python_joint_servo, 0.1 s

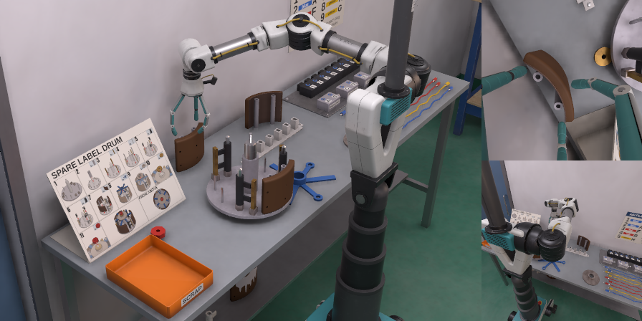R joints 100 -1 -112 60 110 -76 -69, 682 69 154, -1 1 -100, -58 82 1, 96, tips 0 -70 199, 21 13 200, -60 35 200. Torso joints 401. Base. Camera -796 1623 1463, 52 -64 -56, -77 -63 1
arm.servo_j([1.747, -0.011, -1.946, 1.042, 1.913, -1.333, -1.204])
arm.gripper.move(0.096)
arm.move_thumb(0.000, -0.070, 0.199)
arm.move_index(0.021, 0.013, 0.200)
arm.move_middle(-0.060, 0.035, 0.200)
torso.move(0.401)
base.move(0.000, 0.000, 0.000)

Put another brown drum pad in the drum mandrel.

arm.servo_j([1.739, -0.011, -1.954, 1.048, 1.902, -1.323, -1.197])
arm.gripper.move(0.089)
arm.move_thumb(0.000, -0.065, 0.199)
arm.move_index(0.018, 0.010, 0.200)
arm.move_middle(-0.057, 0.033, 0.200)
